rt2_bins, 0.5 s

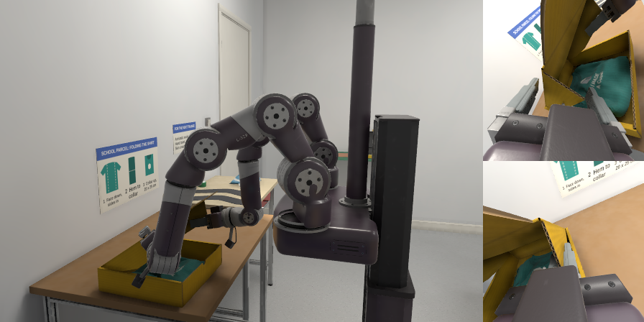R 479 -130 148, 96 -8 -26, -12 -98 -18, 6. L 480 130 173, 55 -81 -22, -60 -20 -77, 94. Base. Camera -45 1015 580, 29 -94 -16, -96 -29 0

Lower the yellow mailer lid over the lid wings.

0 128 128 128 128 128 128 240 129 122 127 152 117 99 0 128 128 128
